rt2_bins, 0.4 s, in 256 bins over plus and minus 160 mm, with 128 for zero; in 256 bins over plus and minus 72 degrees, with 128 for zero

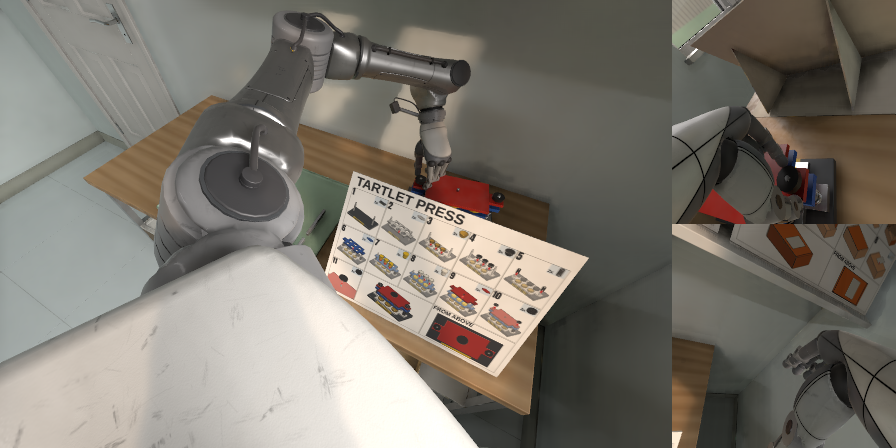R 573 -40 543, 0 0 -100, 100 0 0, 104, tips 9 -10 133, 25 112 135, 7 113 135, -11 113 131. L 594 412 117, -1 1 -100, 30 95 1, 22, tips 14 -24 134, 16 -78 135, 6 -47 80, -11 -44 71. Base. Head 58 53. Camera 96 66 651, 32 51 -80, 84 -54 0

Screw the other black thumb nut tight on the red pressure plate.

0 128 128 128 128 128 128 0 128 128 128 128 128 128 128 128 128 128 128 128 128 128 128 128 128 200 216 129 124 128 128 132 128 128 128 128 128 128 128 128 128 128 128 128
